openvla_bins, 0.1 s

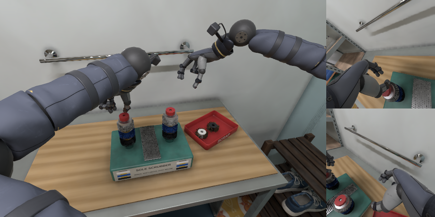R 91 -105 636, -37 86 35, -54 -50 68, 65, tips 15 6 124, 23 86 125, 7 87 125, -10 40 66, -21 39 59. L -144 10 567, -1 79 61, 83 35 -44, 27, tips 32 -35 120, 23 -77 125, 6 -77 125, -10 -40 66, -22 -39 60. Base. Camera 576, 0 -80 -60

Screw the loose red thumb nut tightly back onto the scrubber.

128 128 128 128 128 128 173 128 128 128 128 128 128 128 128 128 128 128 128 128 128 128 131 132 124 128 120 121 154 128 132 128 128 128 128 128 128 128 128 128 128 128 128 128 128 128 128
